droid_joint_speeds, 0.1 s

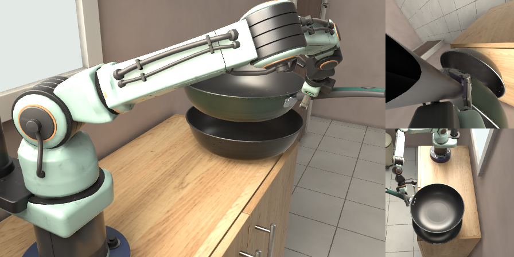R joints 70 67 71 80 24 23 33, 518 -220 188, 69 23 -69, -72 11 -69, 24. Camera -309 -375 468, 80 44 -40, 48 -88 1

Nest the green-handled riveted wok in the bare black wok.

[-0.23, 0.24, -0.17, -0.29, -0.09, -0.04, -0.10, 1.00]
